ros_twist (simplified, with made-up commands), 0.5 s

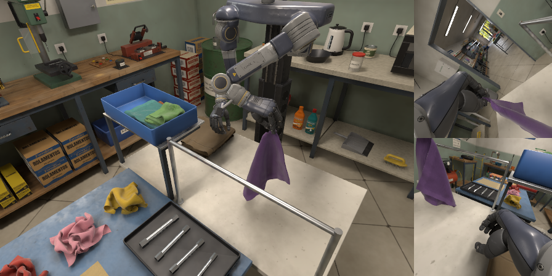R 393 62 177, 4 45 -89, 98 18 13, 29, tips 15 25 124, 21 69 125, 3 69 125, -12 69 121, -28 71 109. L 490 364 363, -33 35 -88, 11 -91 -41, 0, tips 9 -39 125, 22 -50 126, 1 -53 127, -12 -47 121, -27 -49 109. Base. Camera 1131 719 845, -55 -60 -58, -71 70 -5

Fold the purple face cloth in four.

right_twist: {linear: {x: 0.000, y: 0.000, z: 0.000}, angular: {x: 0.00, y: 0.00, z: 0.00}}
right_gripper: {position: 0.029}
right_thumb: {thumb_x: 0.000, thumb_y: 0.000, thumb_z: 0.000}
right_index: {index_x: 0.000, index_y: 0.000, index_z: 0.000}
right_middle: {middle_x: 0.000, middle_y: 0.000, middle_z: 0.000}
right_ring: {ring_x: 0.000, ring_y: 0.000, ring_z: 0.000}
right_little: {little_x: 0.000, little_y: 0.000, little_z: 0.000}
left_twist: {linear: {x: 0.020, y: 0.070, z: -0.003}, angular: {x: -0.03, y: -0.06, z: 0.00}}
left_gripper: {position: 0.000}
left_thumb: {thumb_x: 0.000, thumb_y: 0.000, thumb_z: 0.000}
left_index: {index_x: 0.000, index_y: 0.000, index_z: 0.000}
left_middle: {middle_x: 0.000, middle_y: 0.000, middle_z: 0.000}
left_ring: {ring_x: 0.000, ring_y: 0.000, ring_z: 0.000}
left_little: {little_x: 0.000, little_y: 0.000, little_z: 0.000}
cmd_vel: {linear: {x: 0.000, y: 0.000}, angular: {z: 0.000}}
